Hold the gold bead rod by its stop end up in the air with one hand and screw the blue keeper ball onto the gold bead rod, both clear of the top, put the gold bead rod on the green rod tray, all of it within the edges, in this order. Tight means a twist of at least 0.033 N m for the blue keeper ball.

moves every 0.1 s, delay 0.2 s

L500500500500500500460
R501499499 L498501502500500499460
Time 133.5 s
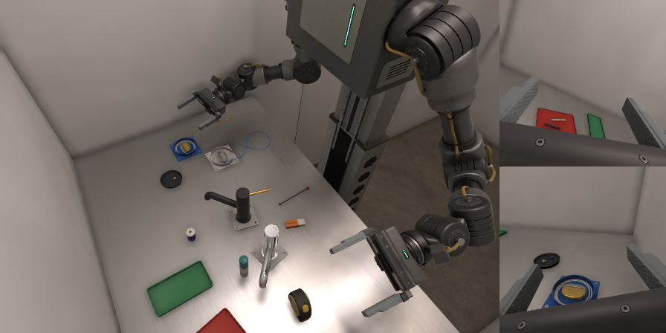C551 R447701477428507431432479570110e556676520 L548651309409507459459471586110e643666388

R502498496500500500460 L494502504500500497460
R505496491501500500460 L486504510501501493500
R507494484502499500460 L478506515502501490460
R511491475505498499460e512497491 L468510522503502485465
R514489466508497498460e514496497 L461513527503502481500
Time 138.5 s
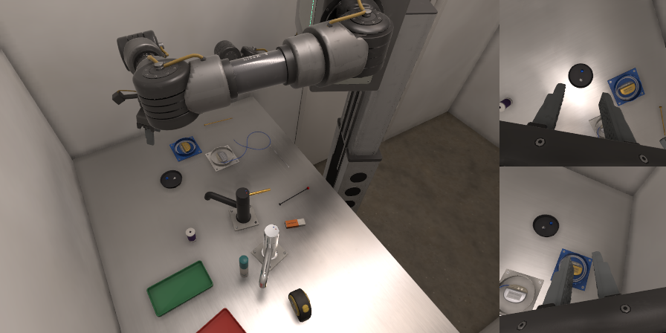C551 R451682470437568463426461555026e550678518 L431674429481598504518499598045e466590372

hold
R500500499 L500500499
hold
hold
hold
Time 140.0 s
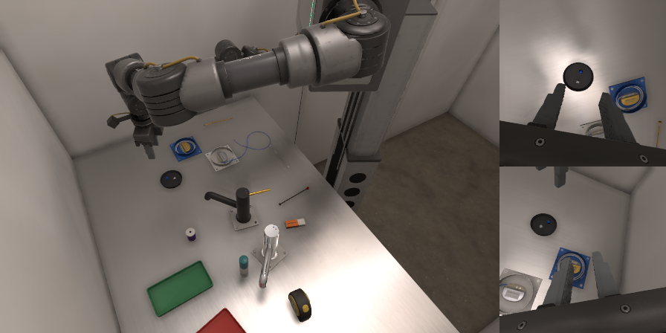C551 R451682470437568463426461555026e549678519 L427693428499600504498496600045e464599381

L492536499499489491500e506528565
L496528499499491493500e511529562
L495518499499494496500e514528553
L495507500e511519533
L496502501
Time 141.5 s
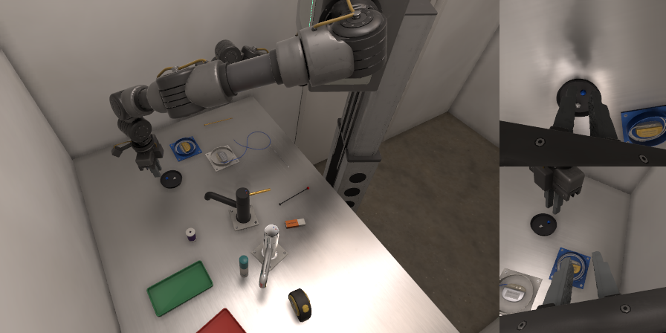C551 R451682470437568463426461555026e549678518 L426718428507600501500499600017e466615404

L511508503501516509500
L506504502500509505500
L503502500
hold
hold
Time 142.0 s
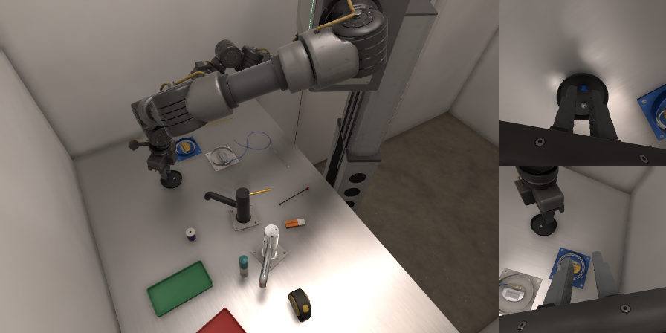C551 R451682470437568463426461555026e549678518 L431722429491600502529500596017e466614389

hold
L500504501
L500508501
L501512501
L500512501
L501511501
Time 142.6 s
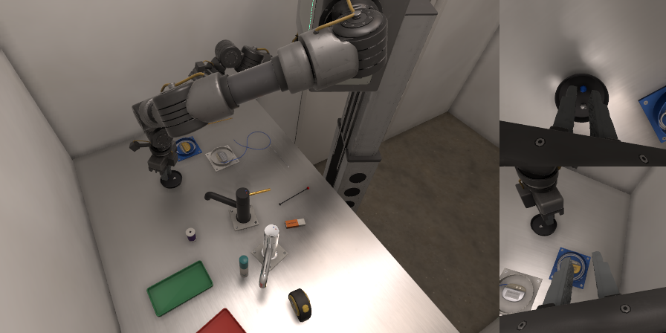C551 R451682470437568463426461555026e549678518 L431724429491600502529500596017e467616390

L500507500
L500504500
L500502500501500500500
L500502500
hold
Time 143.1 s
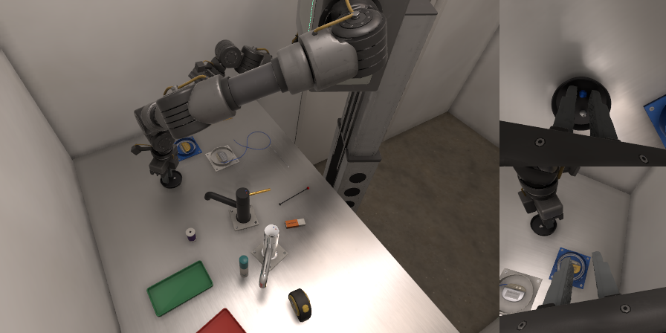C551 R451682470437568463426461555026e549678519 L431728429492600503529500596017e468619392

hold
hold
L500501500
hold
L500502500
hold
hold
L500501500
L500500500500500500483
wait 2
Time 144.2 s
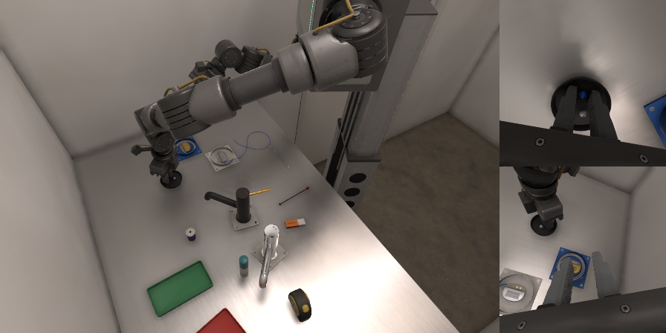C551 R451682470437568463426461555026e549678518 L431728429492600503529500596017e468619392

hold
hold
hold
L500496500
L500492500
L500483500
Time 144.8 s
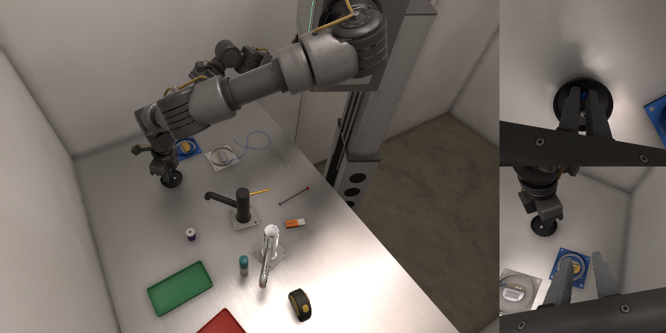C551 R451682470437568463426461555026e549678518 L431728429492600503529500596009e468619391

L501476500
L501468499501500501500
L502463498502500503500
L503460495504500506500
L505460493506500508500
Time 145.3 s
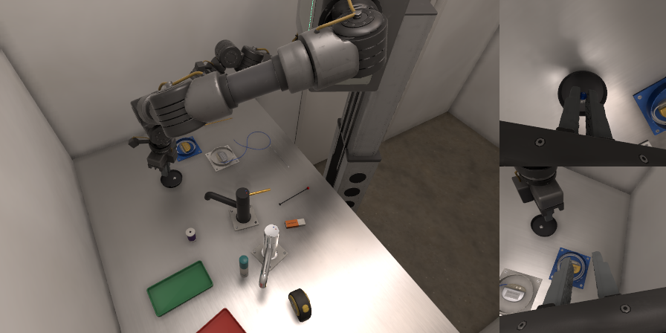C551 R451682470437568463426461555026e549678518 L431716429489599504529499596009e466610384

L506461490508500512500
L508462489510500514500
L509462489511501516500
L509462489512501517500
L509463489511500517500e529491449
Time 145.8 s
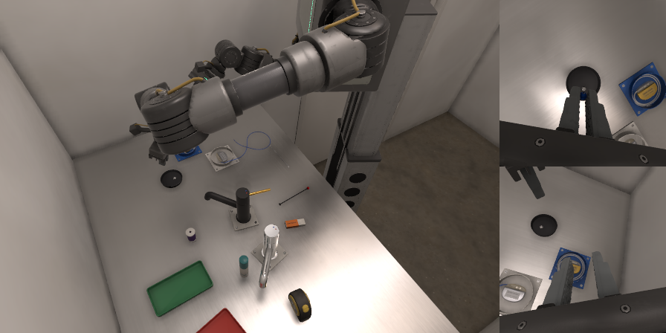C551 R451682470437568463426461555026e549678518 L434696424470594517530492595009e472600360

L509465489511500516500
L508469490509501514500
L506475492508501511500
L504483494506500508500
L502490497504500505500
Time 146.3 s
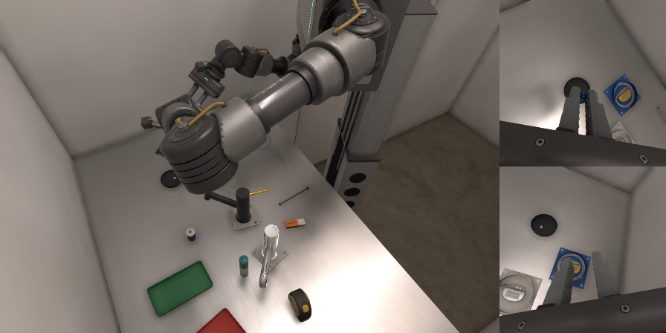C551 R451682470437568463426461555026e550678518 L438680419449579532534484593009e486598339

L501496499
L500498500
hold
hold
hold
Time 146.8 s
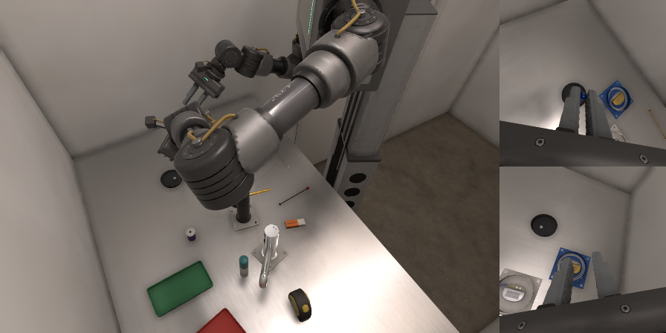C551 R451682470437568463426461555026e549678518 L439677418445576535535483592009e489599335

B497500502
B489500507
B477500516
B465499525
R506497499 L506497499 B454498534
B445498539
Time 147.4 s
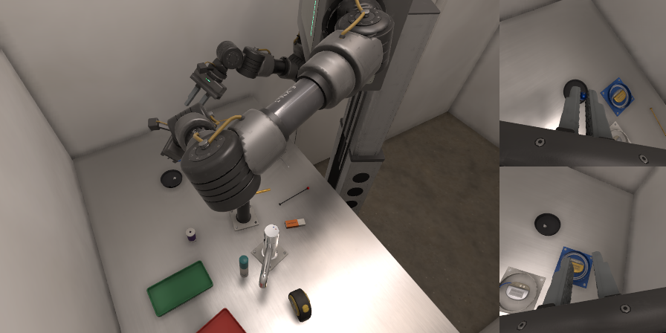C551 R455683467438568462425462553026e556678517 L445678415445576533532482593009e502599332

B438498542
R500500501 L501499501 B432497546
B430497549
B431497547
B433497544
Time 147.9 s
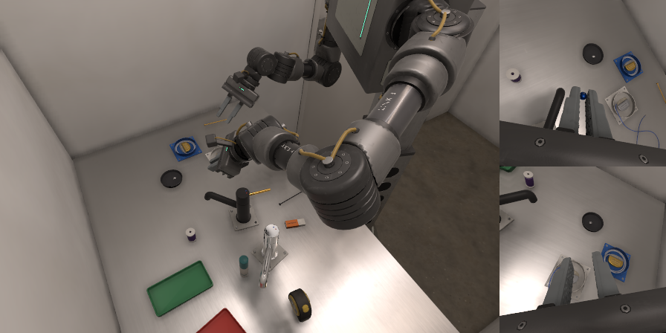C551 R484682453443568454418461543026e574678517 L480678400441576526520482596009e543599326

B437497542
B446498536
B456498529
B465499522
L496502500 B477499514
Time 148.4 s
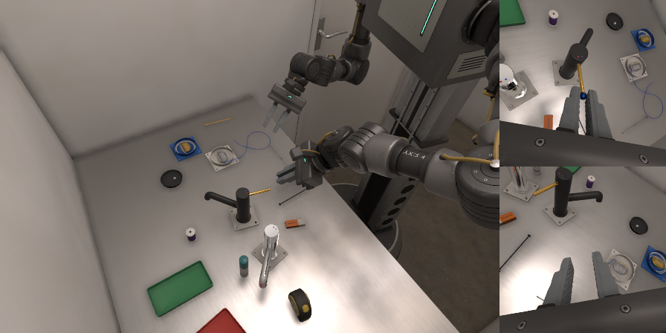C551 R523682441451568445413461529026e602678520 L529677389437576516504483598009e605599326

R497501500
hold
hold
hold
hold
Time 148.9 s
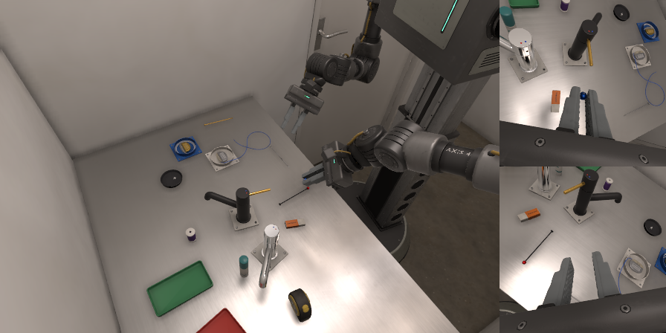C551 R532682440453568443412461526026e607678520 L539677388436576513500483598009e614599328

hold
L502499501
R500500500
hold
hold
